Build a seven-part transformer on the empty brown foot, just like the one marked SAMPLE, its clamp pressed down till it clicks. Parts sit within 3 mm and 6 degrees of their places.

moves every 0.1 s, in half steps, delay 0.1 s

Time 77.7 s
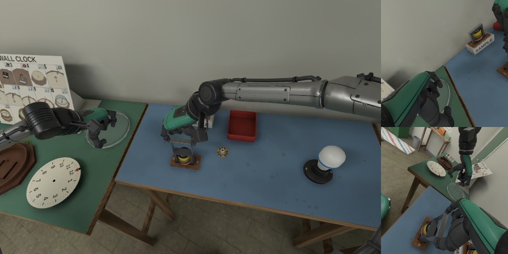C552 R480622331498600500402498521040t515509624i515583626m506545563r489543556l478542551e564542278 L423619342500600500479500402031t516485608i516421608m506456575r490460566l479461560e351572265

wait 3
R501506498
R501514498
R501526498
R500532500
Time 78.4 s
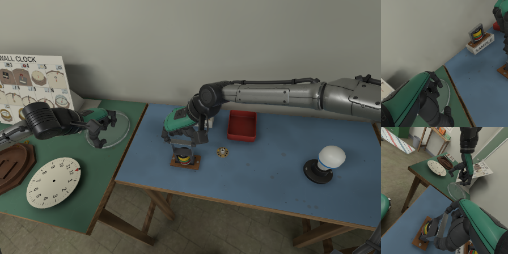C552 R480624331498600500402498521040t515509624i515583626m506545563r489543556l478542551e564542278 L423619342500600500479500402031t516485608i516421608m506456575r490460566l479461560e351572265

R500536500501500498500
R500536500
R500536500
R500534500
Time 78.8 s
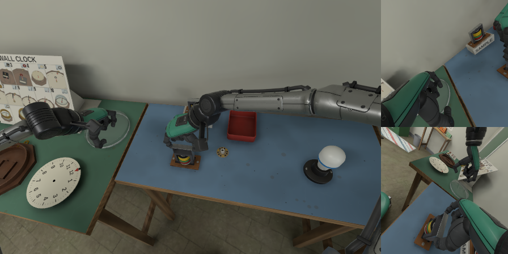C552 R480631331499600500402499521040t515509624i515583626m506545563r489543556l478542551e563545281 L423619342500600500479500402031t516485608i516421608m506456575r490460566l479461560e351572265

R500524500
R500512500
R500504500
hold
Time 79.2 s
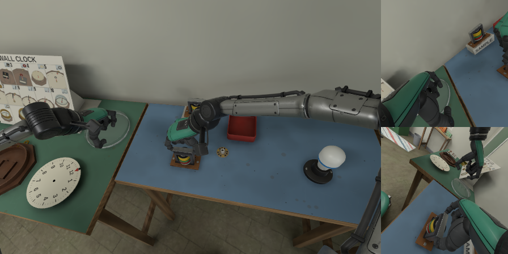C552 R480636331499600501402498521040t515509624i515583626m506545563r489543556l478542551e562547282 L423619342500600500479500402031t516485608i516421608m506456575r490460566l479461560e351572265

hold
R501504498
hold
hold
hold
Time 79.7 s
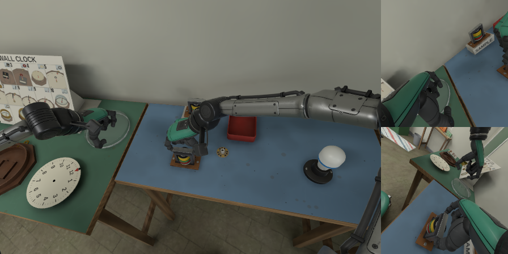C552 R480636331499600501402499521040t515509624i515583626m506545563r489543556l478542551e562547282 L423619342500600500479500402031t516485608i516421608m506456575r490460566l479461560e351572265

R500500500
R500496500
R501494498500500503500
R501494496502500504500
R501496496502500504500
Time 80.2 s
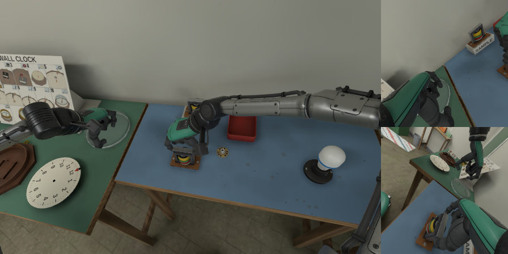C552 R480635331498600501402498521040t515509624i515583626m506545563r489543556l478542551e562547282 L423620342500600500479500402031t516485608i516421608m506456575r490460566l479461560e351572265

R501500498
R500502500
R499504502
R500506500
